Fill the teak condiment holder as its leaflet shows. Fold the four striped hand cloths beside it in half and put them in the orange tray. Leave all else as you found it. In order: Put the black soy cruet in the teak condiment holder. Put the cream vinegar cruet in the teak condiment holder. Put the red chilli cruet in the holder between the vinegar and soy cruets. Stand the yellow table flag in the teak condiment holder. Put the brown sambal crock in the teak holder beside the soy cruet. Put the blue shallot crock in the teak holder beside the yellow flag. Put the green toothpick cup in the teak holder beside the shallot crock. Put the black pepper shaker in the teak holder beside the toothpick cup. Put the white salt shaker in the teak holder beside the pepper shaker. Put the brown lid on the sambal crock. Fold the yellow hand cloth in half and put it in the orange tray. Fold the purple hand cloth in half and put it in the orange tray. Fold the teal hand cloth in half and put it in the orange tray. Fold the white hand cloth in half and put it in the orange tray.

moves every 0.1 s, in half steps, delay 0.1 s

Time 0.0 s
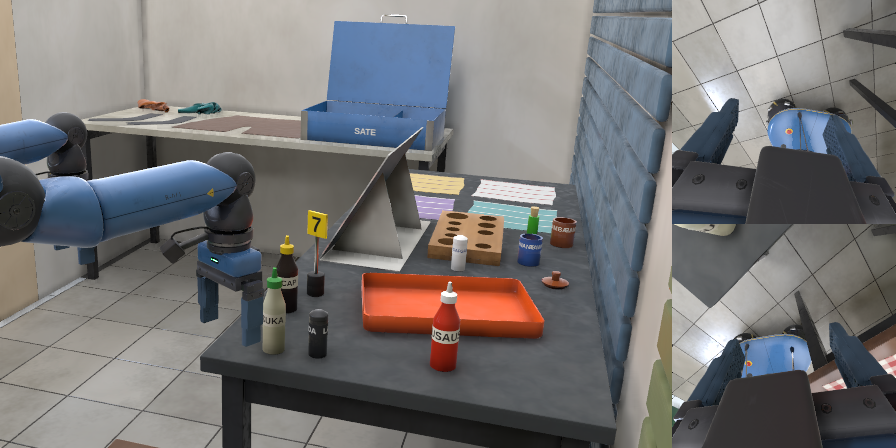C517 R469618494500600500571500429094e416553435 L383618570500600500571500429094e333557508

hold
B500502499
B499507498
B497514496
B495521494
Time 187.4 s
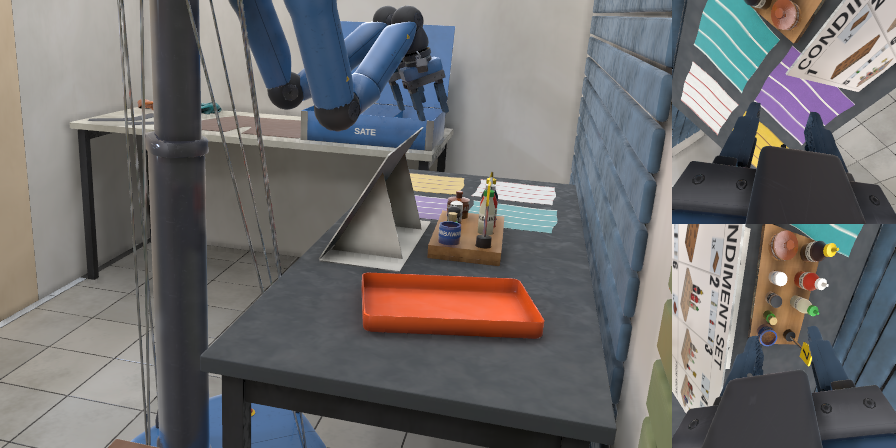C517 R565562691535593507592464518050e506552633 L557562737535593507408536483050e472552714

hold
R500500500
B501503499
B502508498
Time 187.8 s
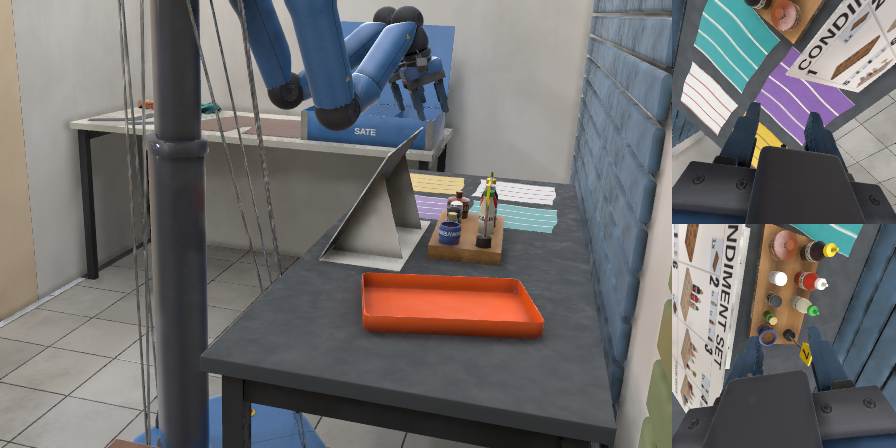C517 R565562691535593507592464518050e506552633 L557562737535593507408536483050e472552714

B503514496
B504519494
B505524492
B506530491
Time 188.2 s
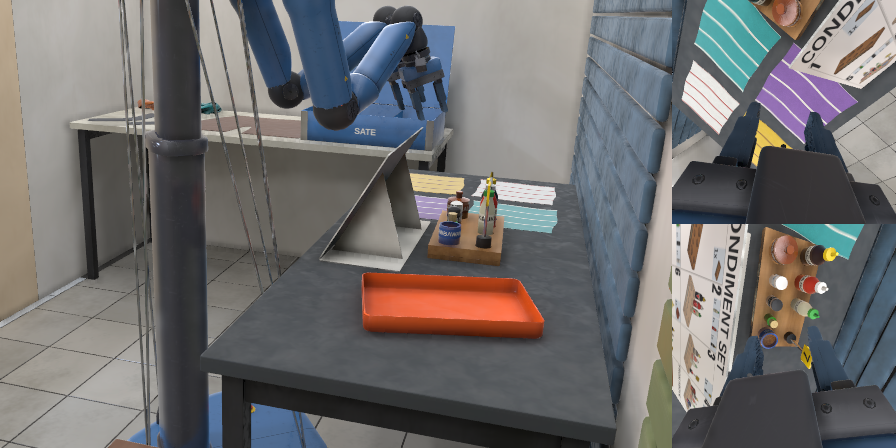C517 R565562694535593507592465516050e504552638 L557562741535593507408536484050e472552719

B508535489
B509539487
B510543486
B511548485
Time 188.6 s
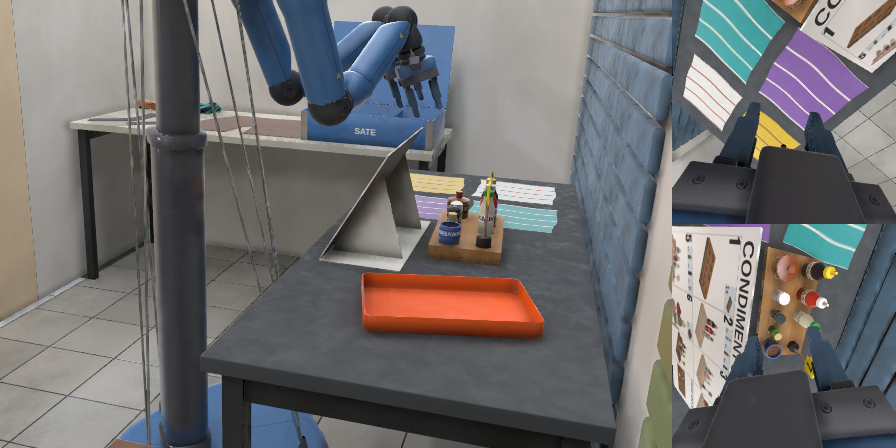C517 R563562705535593505593464513050e501552651 L557562752536593506408536487050e472552733

B512551484
B513555482
B514558481
B514561481
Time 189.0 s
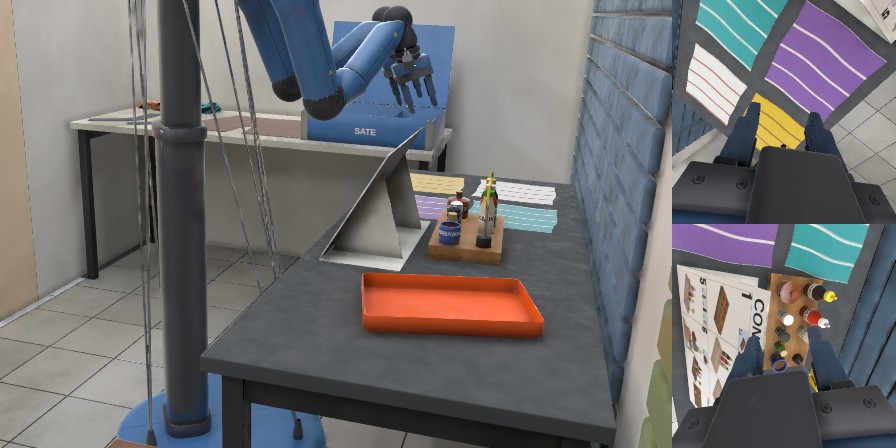C517 R562562722535593503593464509050e497552671 L558562770536593504407536492050e472552755

B514563480
B515565479
B516567479
B516568479
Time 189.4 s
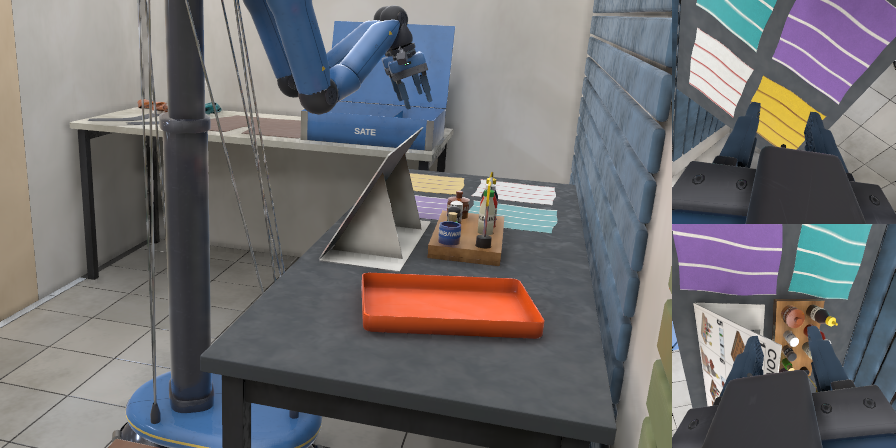C517 R561562744536593501593464503050e493552697 L560562791536593501407536498050e473552782

B516569478
B517569478
B517569478
B516568478
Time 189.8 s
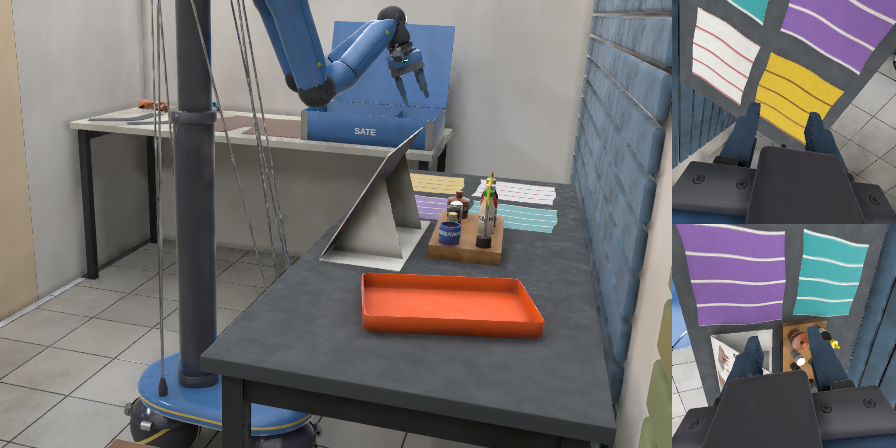C517 R562562767536593499593464496050e491552724 L564562814536593499407536504050e477552811

B515567479
B515565479
B515563480
B515561481
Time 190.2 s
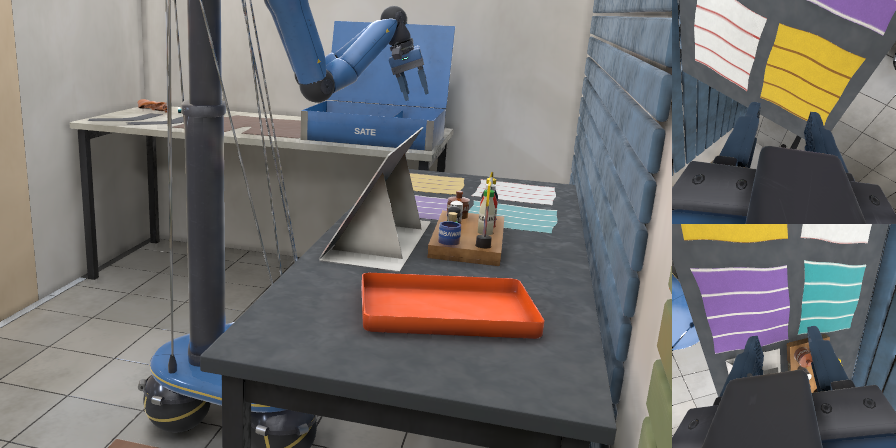C517 R565562789535593496593464490050e491552752 L570562837536593496407536510050e483552839

B514558481
B513555482
B512552484
B511548485
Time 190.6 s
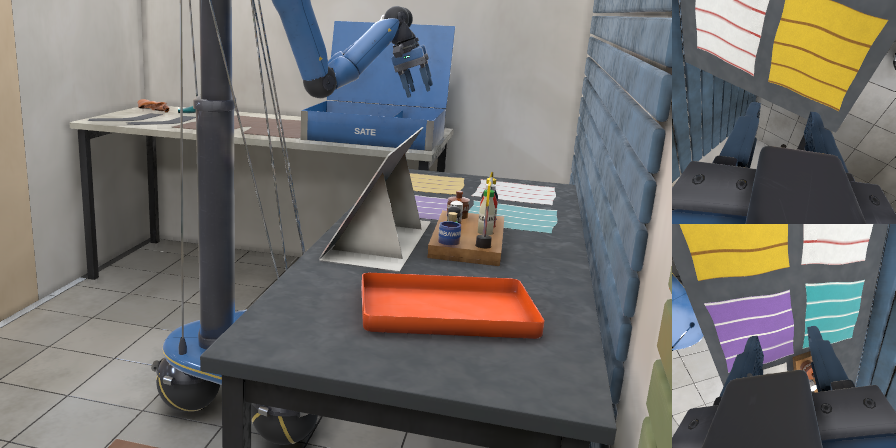C517 R568562809535593494592465485050e492552775 L576562856536593494408536515050e489552863

B510544486
B508539487
B507535489
B507530491
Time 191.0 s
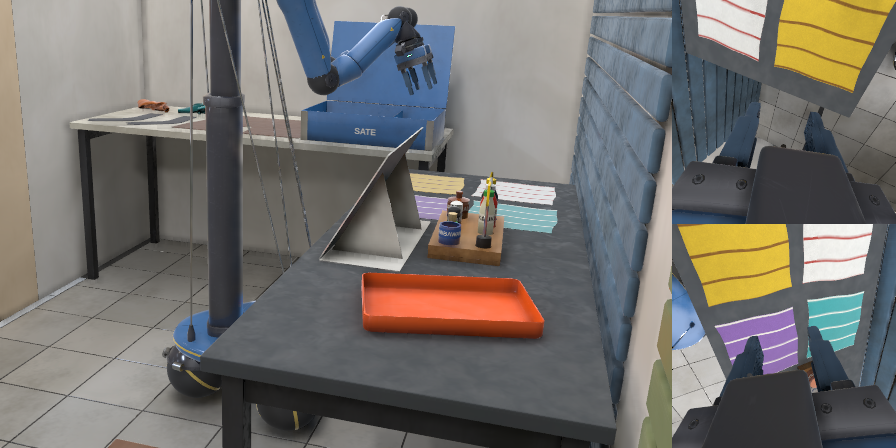C517 R572562824535593493591464481050e494552793 L582562870535593493409536519050e495552881

B506525492
B504519493
B503514495
B502509498
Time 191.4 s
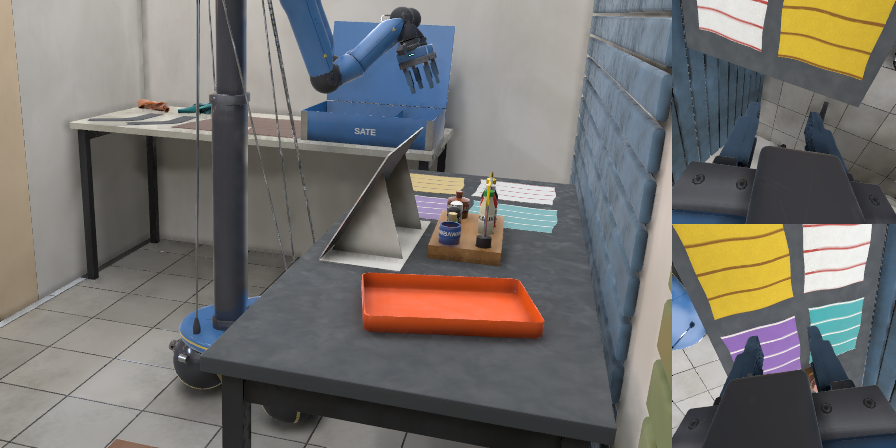C517 R574562832534593492591465478050e496552804 L585562878535593492409536522050e498552891

hold
hold
hold
hold
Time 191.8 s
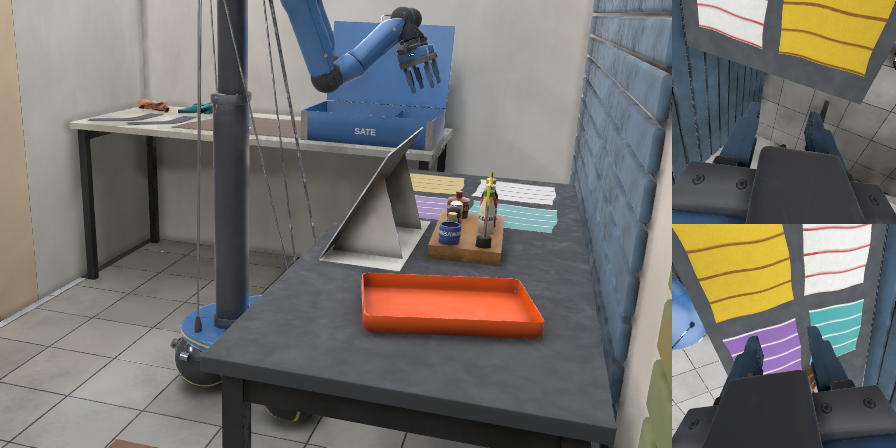C517 R574562834534593492591464478050e496552806 L585562880535593492409536522050e499552893

hold
hold
R502520500500500504500 L500520498500500504500
R502542494502500508500 L502542494502500508500
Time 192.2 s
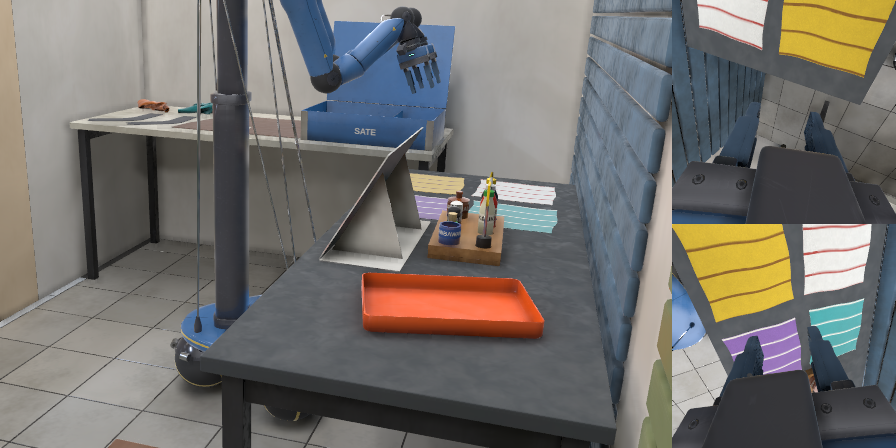C517 R574562833535593492591465478050e496552806 L585562879535593492409536522050e499552893

R504564488504500510500 L504564488502500512500
R504578486504500514500 L504576484504500514500
R504584486504500516500 L504582484504500514500
R506584486504500514500 L504584486504500514500
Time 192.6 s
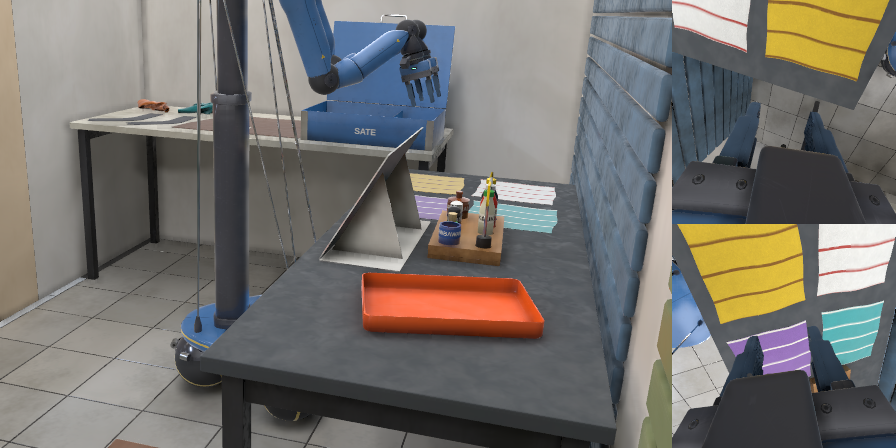C517 R575575831527596494593473477050e494553803 L586576877527596494407528523050e499552892

R506584486502500514500 L504584486502500516500
R504582488502500514500 L504582486502500516500
R504582488504500514500 L504582486504500514500
R504584486504500514500 L504582486504500514500
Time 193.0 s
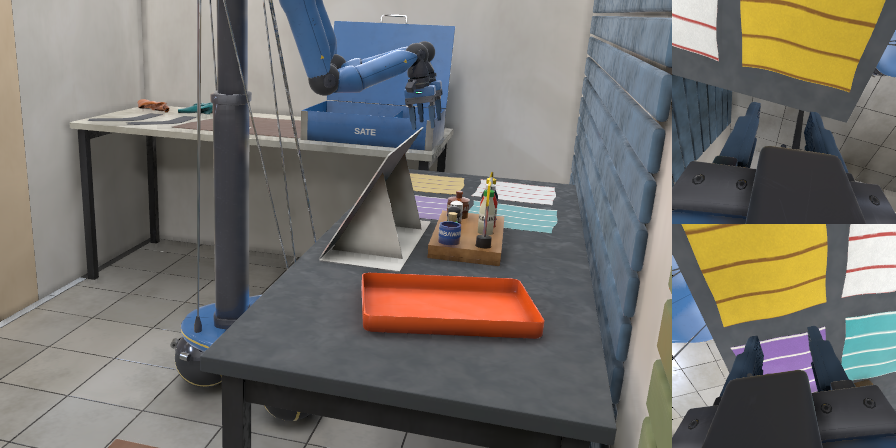C517 R576594828515599496596484477050e495553801 L587595874515599496404515523050e501551891

R504582486504500514500 L504582484502500514500
R504582488504500514500 L504580486502500514500
R504582490504500512500 L502582490502500512500
R502582494502500508500 L502582492502500508500
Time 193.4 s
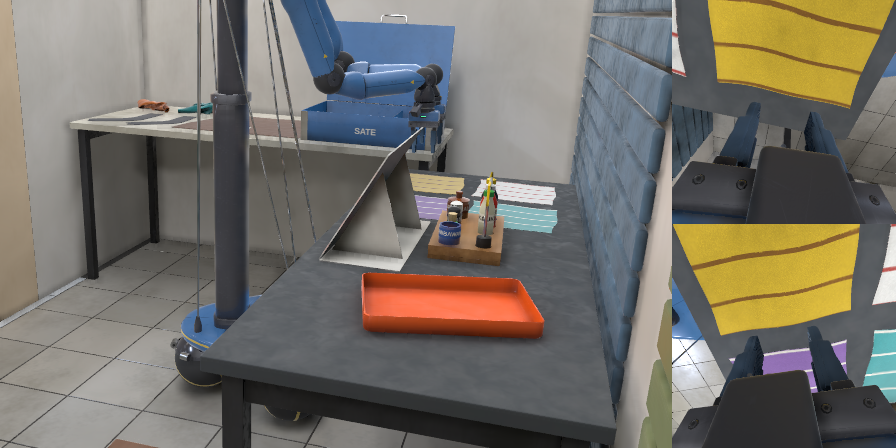C517 R577613825504600499597496476050e499551800 L588613871504600499403504524050e508548888

R502582496 L500582494
R500580498 L498580498
R500558500 L498560500
R498534500 L500536500
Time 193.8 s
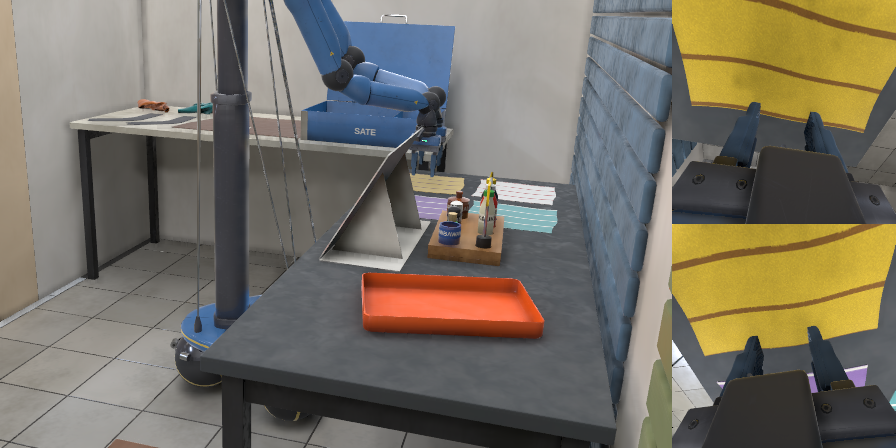C517 R578632824500600500597500476050e505549801 L588632869500600500403500524050e516543886

R500516500 L498516500
hold
hold
hold
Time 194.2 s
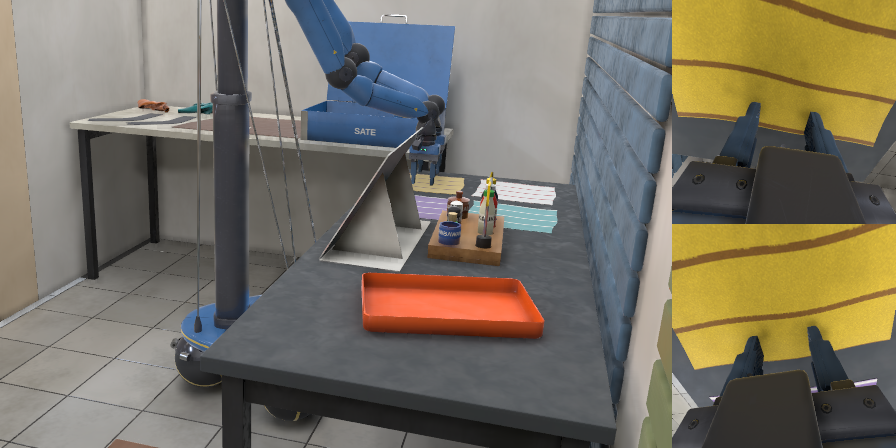C517 R578637824500600500597500476050e507547802 L588637869500600500403500524050e519541885

R498500500 L500502500
R500510500 L500512500
R500520500 L500520500
R500518500 L502516500
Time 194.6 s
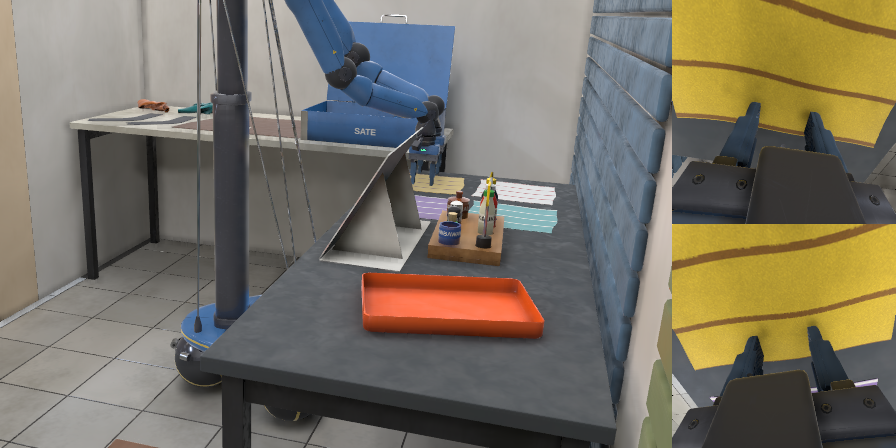C517 R577638824500600500597499476050e507547802 L588638869500600500403500524050e520540885

R500510500 L500510500
R500508500 L500504500
R498508500 L498504500
R498508500500500500497 L498506500
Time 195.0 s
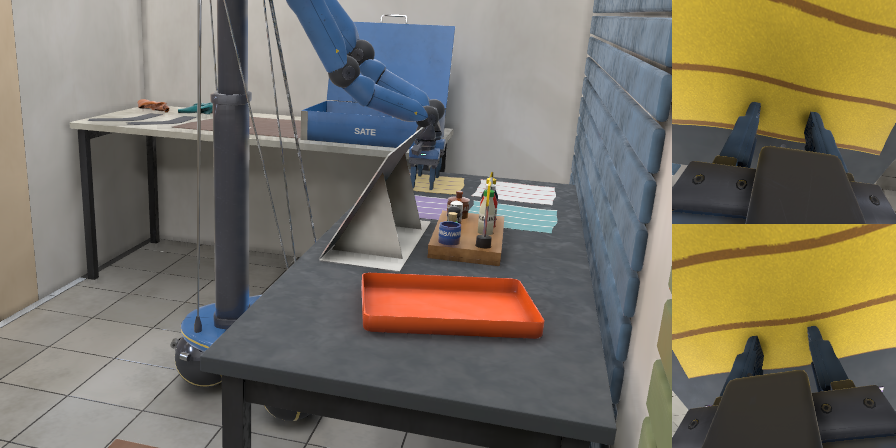C517 R578641824500600500597500476051e509546803 L588641869500600500403500524050e523538884

R500508500500500500490 L498508500
R498508500500500500490
R498508500500500500490
R500510500500500500506
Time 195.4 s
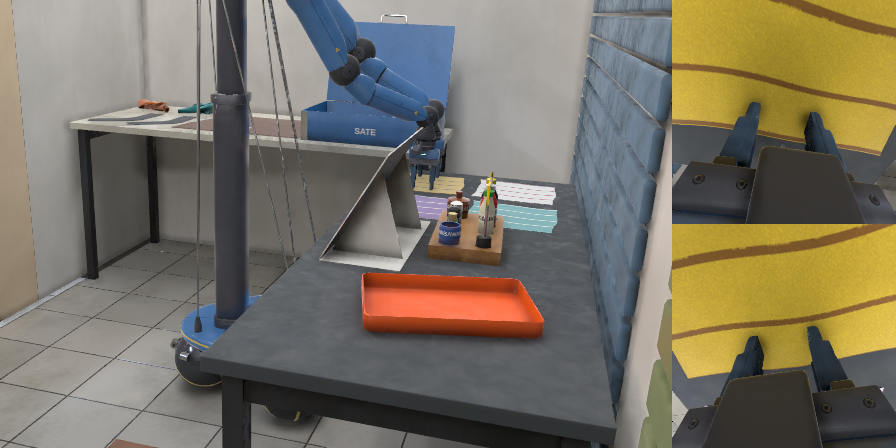C517 R577641824500600500597500476044e510546803 L588641869500600500403500524050e525537884

R502508500500500500504 L498508500500498502495
hold
hold
L498506500
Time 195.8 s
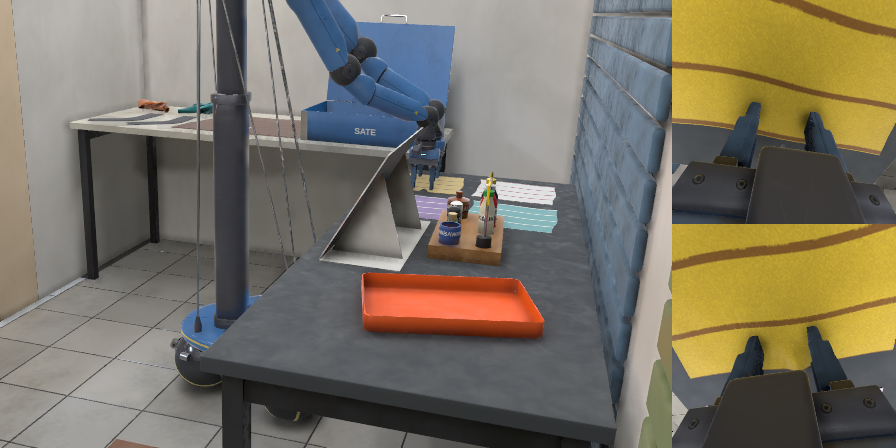C517 R578641824500600500597500476048e510545803 L588641869500600500403500523050e526536884

hold
hold
R500508500502500500494 L498506500500500500495
hold
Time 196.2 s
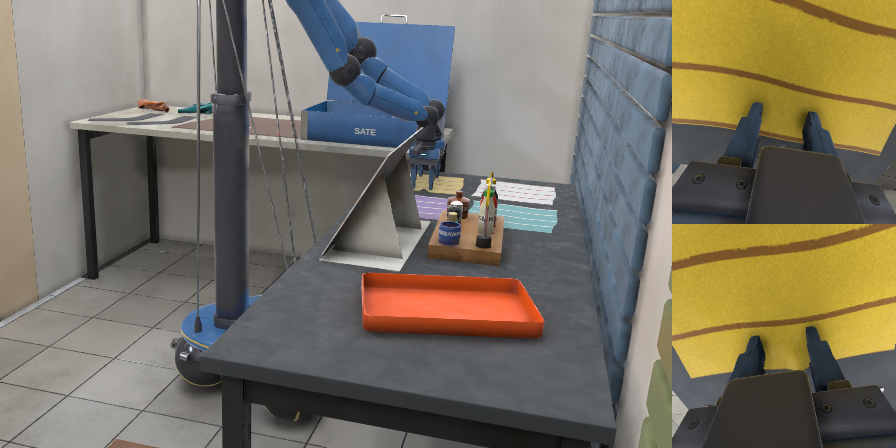C517 R577641824500600500597500476047e510546803 L588641869500600500403500523046e525536884

R500508498500500500500
L498508502
R500508498500500500494 L498508502498500502495
hold
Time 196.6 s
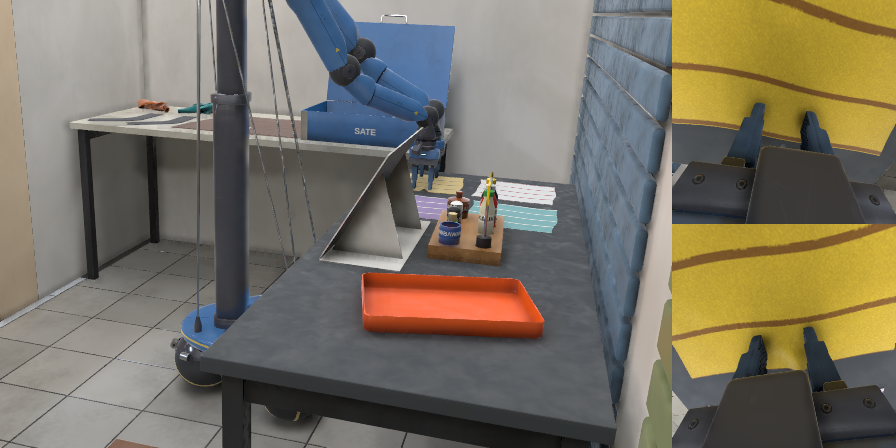C517 R578641824500600500597500476042e510546803 L589641869500600500403500523042e525536884

R500508500500500500494 L498506500500500500494
hold
R500508498500500500494 L498508500500500502495
hold
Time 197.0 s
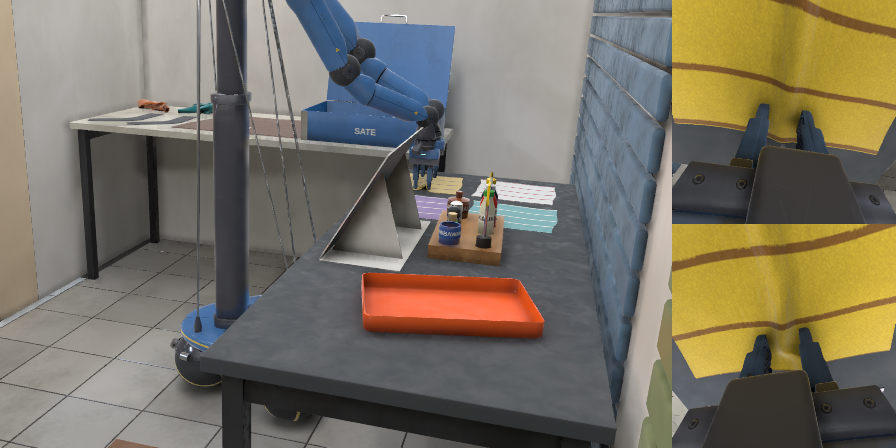C517 R578641824500600500597500476033e510546803 L588641869501600500403501523032e525537884

R500508498500500500495 L498506500500500500494
hold
R500508500500500500494 L498508502498500502495
hold
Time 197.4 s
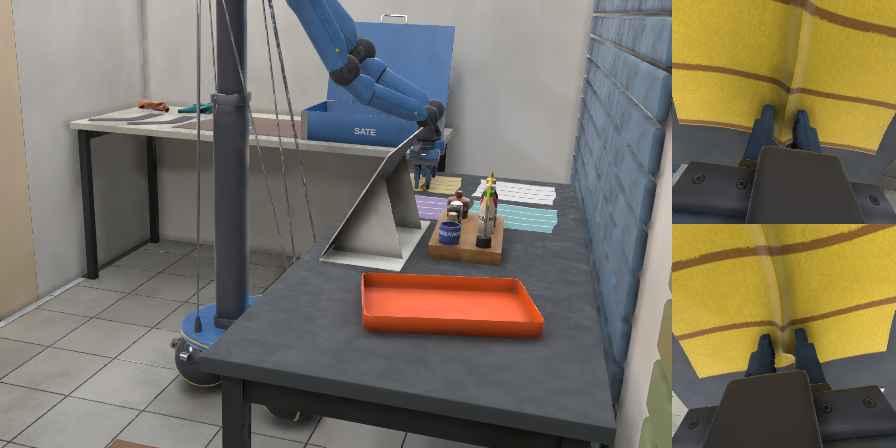C517 R578641824500600500597500476025e510546803 L589641869501600500403501523023e525537884

R500508498500500500494 L498508502500500500494
hold
R500510498500500500492 L496506500500500502493
hold
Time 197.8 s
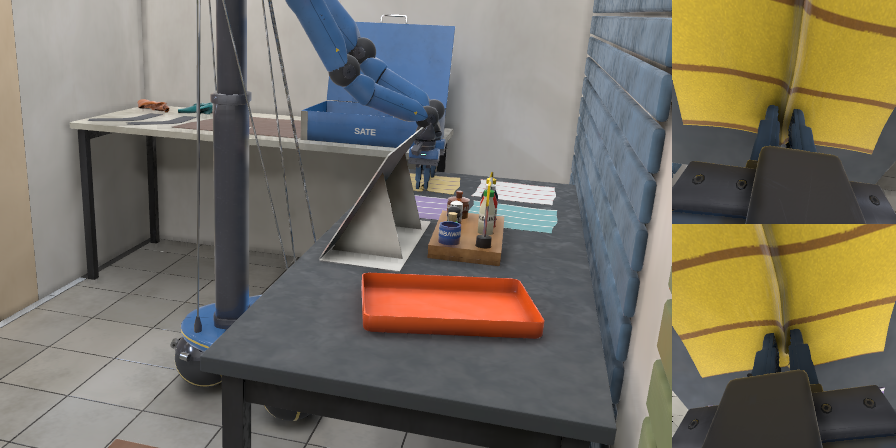C517 R577641824500600500597500476015e510546803 L589641869501600500403501524014e525536884

R500508498 L498508500
hold
L498508500500500500495
L498506502
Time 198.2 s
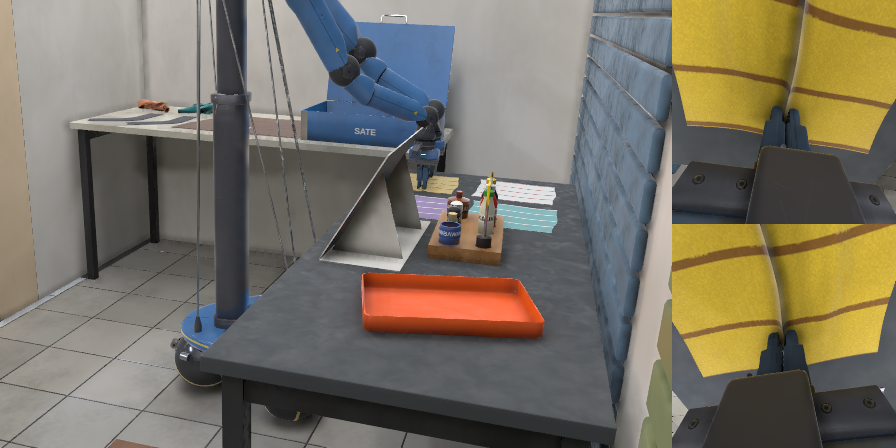C517 R577641824500600500597500476006e510546803 L588641869500600500403500524006e525536884

hold
hold
L498508500
R500510498
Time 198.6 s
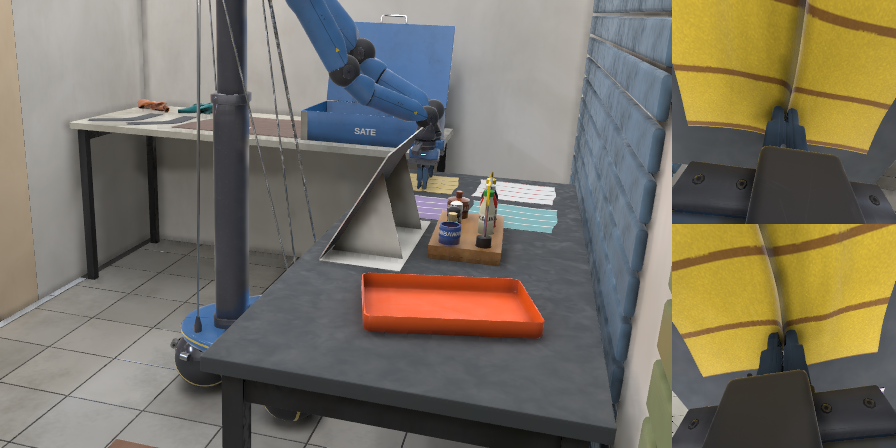C517 R577641824500600500597500476007e510546803 L588641869501600500403501524002e524537884

hold
R500508498 L498506500
hold
hold
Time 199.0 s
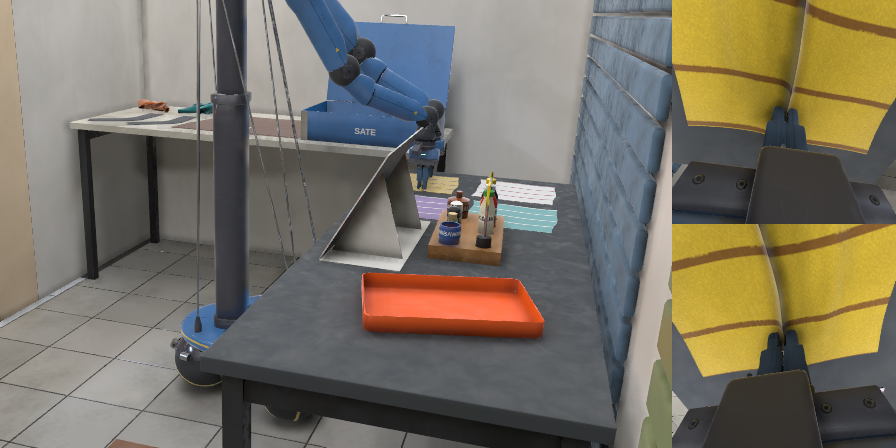C517 R577641824500600500597500476006e510546803 L588641869501600500403501524002e525537884

L498508502
hold
L498506500
R500510498
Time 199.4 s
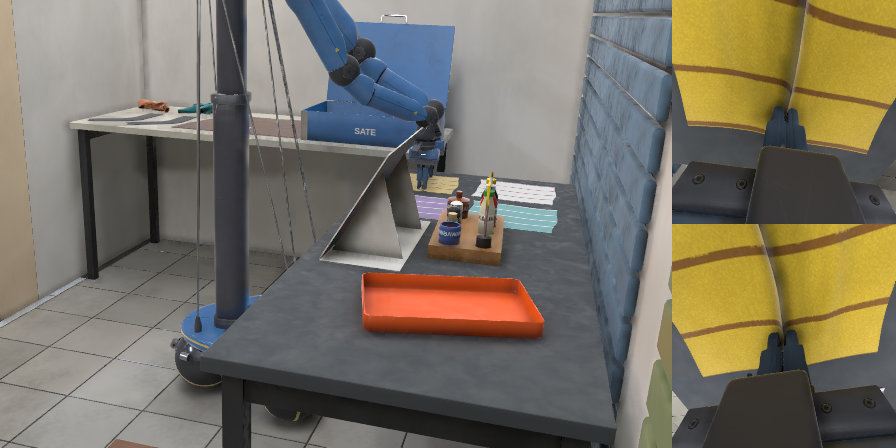C517 R577641824500600500597500476006e510546803 L588641869501600500403501524002e525537884

hold
R500508498
L498508500
hold
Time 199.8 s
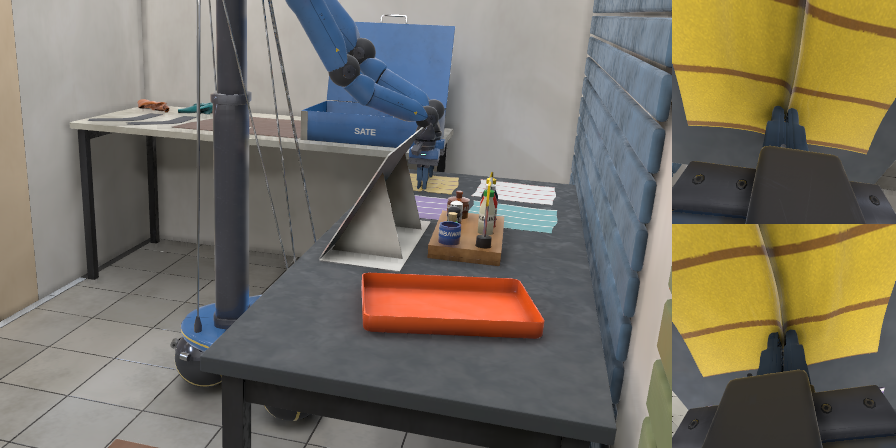C517 R577641824500600500597500476007e510546803 L588641869501600500403501524003e525537884

hold
L498506502
hold
R500510498
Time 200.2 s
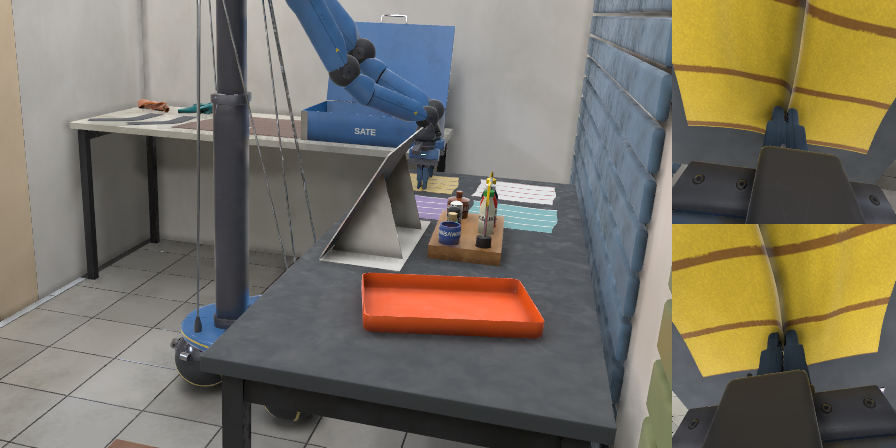C517 R577641824500600500597500476006e510546803 L588641869501600500403501524002e525537884

hold
R500508498 L498508500
hold
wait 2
L498506502
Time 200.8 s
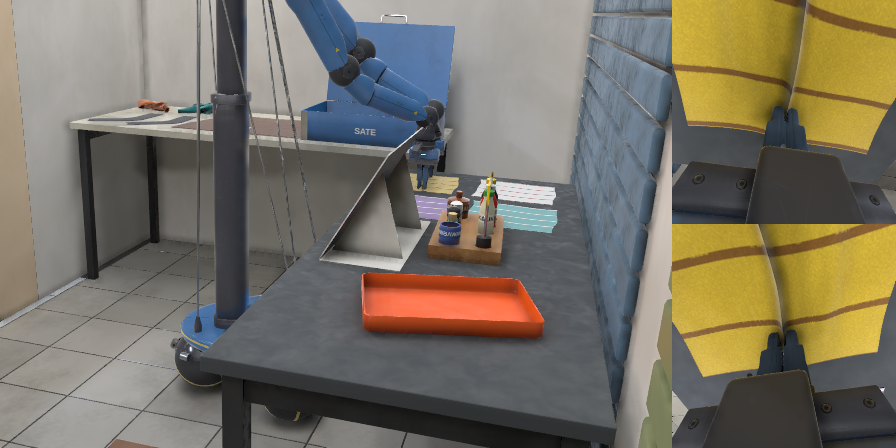C517 R577641824500600500597500476006e510546803 L588641869501600500403501524003e525537884

hold
R500510498
hold
R500508498 L498508500
hold
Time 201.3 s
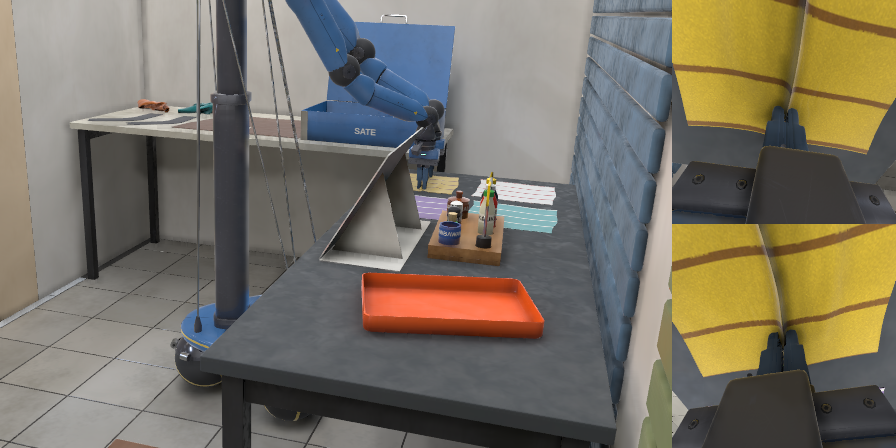C517 R577641824500600500597500476006e510546803 L588641869501600500403501524003e524537884

hold
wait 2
L498506502
R500510498
hold
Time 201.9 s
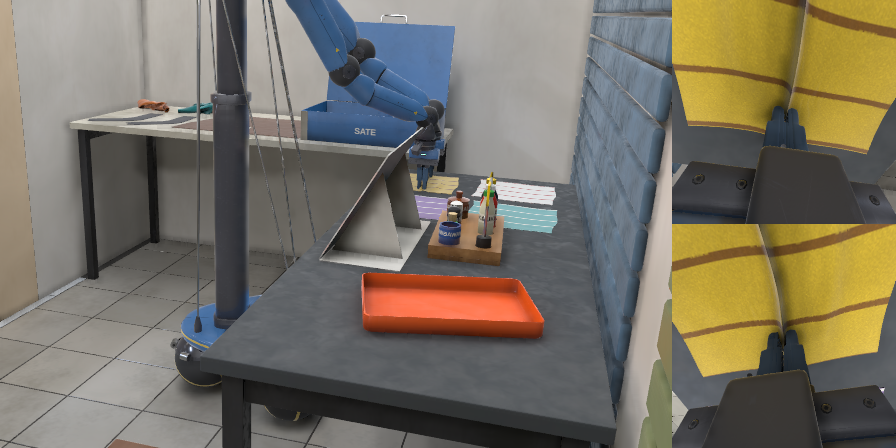C517 R577641824500600500597500476007e510546803 L588641869501600500403501524002e524537884

R500508498 L498508500
hold
hold
hold
L498506502
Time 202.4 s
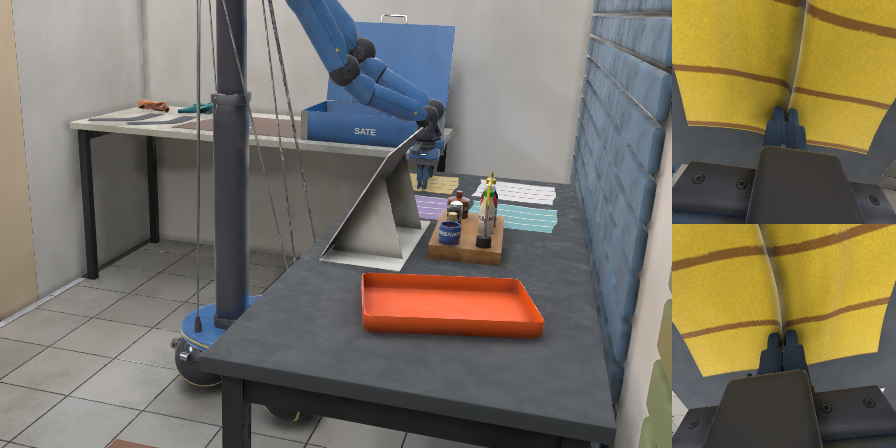C517 R577641824500600500597500476006e510546803 L588641869501600500403501524003e525537884

R500510498
hold
R500508498 L498508500
hold
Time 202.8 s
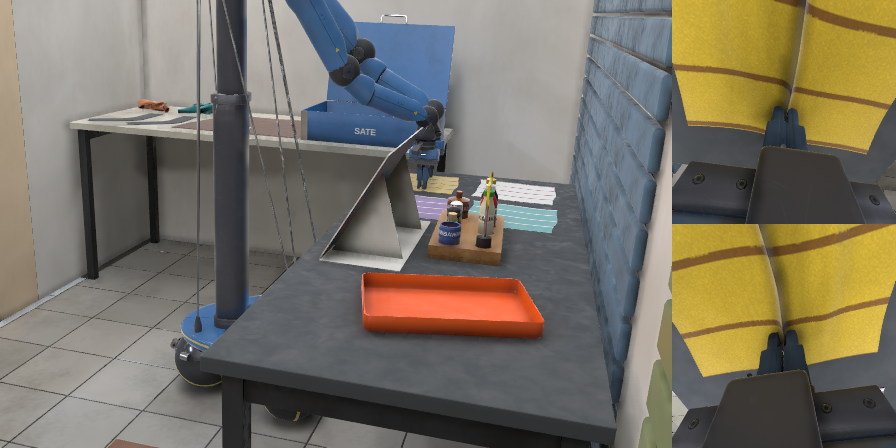C517 R577641824500600500597500476006e510546803 L588641869501600500403501524003e524537884

hold
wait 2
R500510498 L498506502
hold
hold
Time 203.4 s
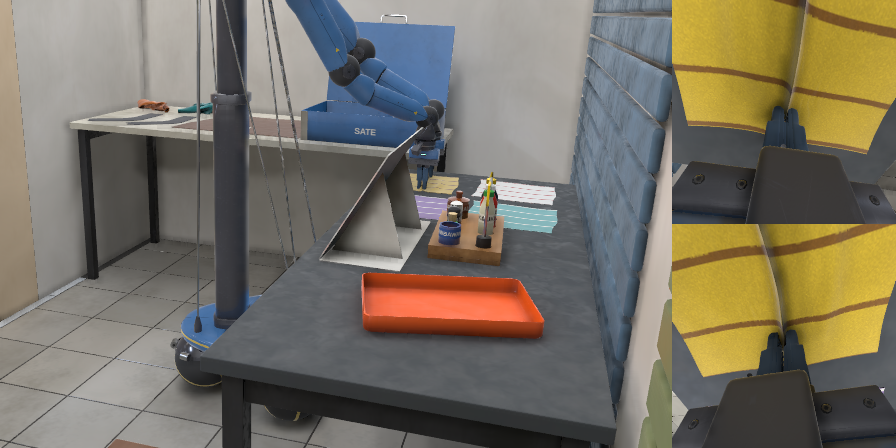C517 R577641824500600500597500476007e510546803 L588641869501600500403501524002e525537884

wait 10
R500508498 L498504500
R500506498 L498502500
R500504498
R500502498 L498498500
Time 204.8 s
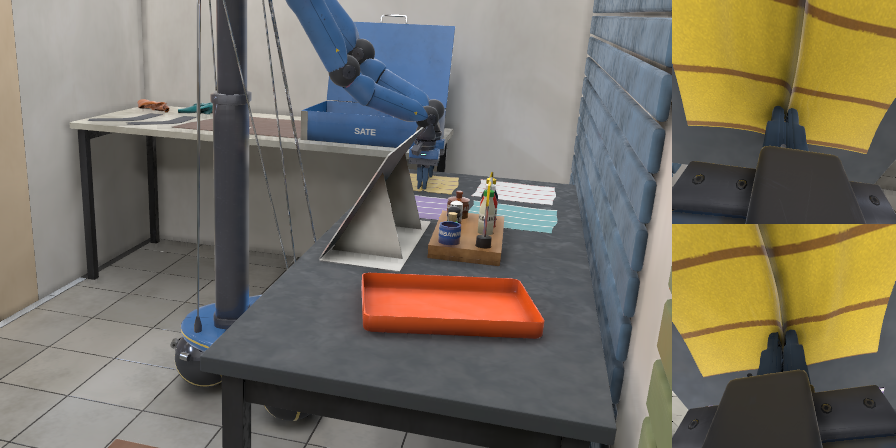C517 R578641824500600500597500476006e510546803 L588641869501600500403501524002e524538884

R500500498
R498498500500500500495 L500496502
R498494500 L500492502
R498490500 L498490500
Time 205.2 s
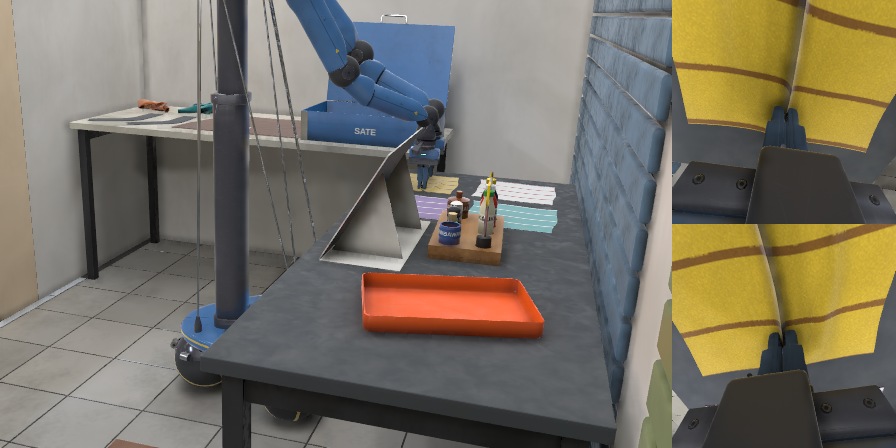C517 R577641824500600500597500476004e509546803 L588640869500600500403500524002e523539884

R500486500 L500486500
R500484498 L500484500
R500478498 L500480500
R500476500 L500474500
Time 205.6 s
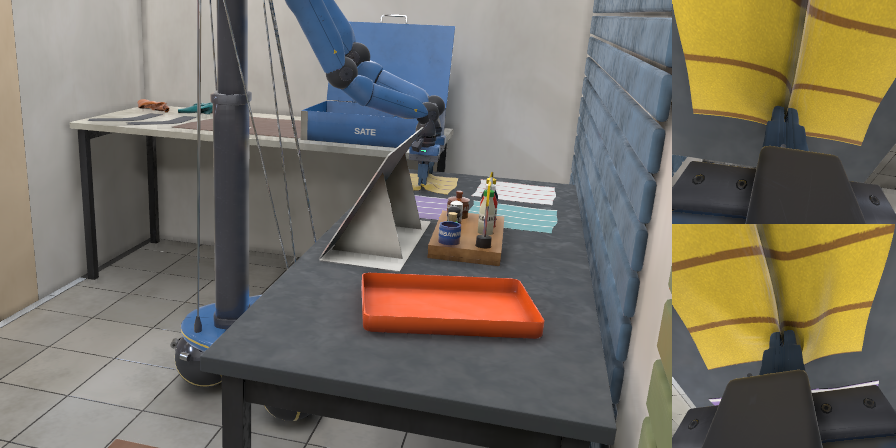C517 R578637824500600500597500476002e508547802 L588637869500600500403500524002e520541885

R498476500 L500474500
R498478500 L498480502
R500486500 L498488502
R500496500
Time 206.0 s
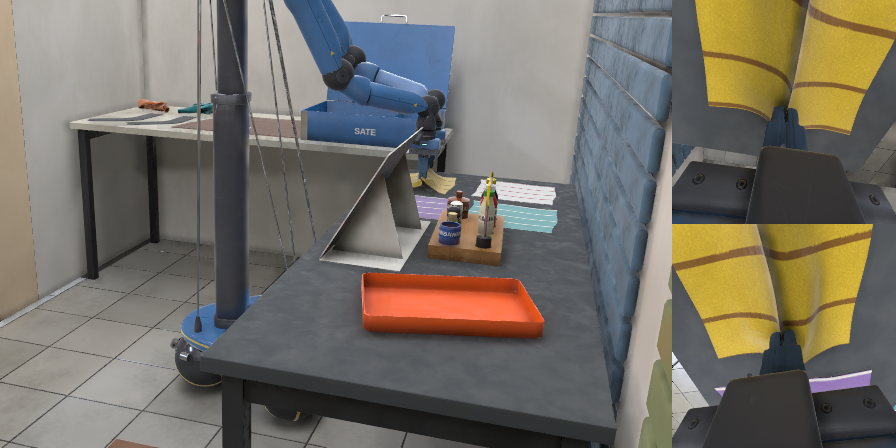C517 R577632824500600500597500476002e505549801 L588632869500600500403500524002e516543886

L500500500
hold
hold
hold
